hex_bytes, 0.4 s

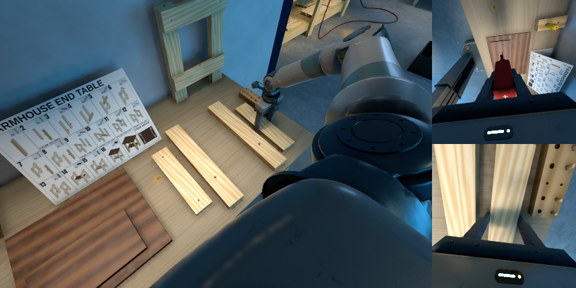R 232 783 677, 0 100 0, 78 0 62, 77. L -570 290 -32, 23 95 21, -68 0 74, 42. Base. Head -42 54. Camera 799, 0 81 58, 100 0 0

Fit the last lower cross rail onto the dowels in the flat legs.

7FF7F96E58008008007AB800800800800800800C0C800800800800800
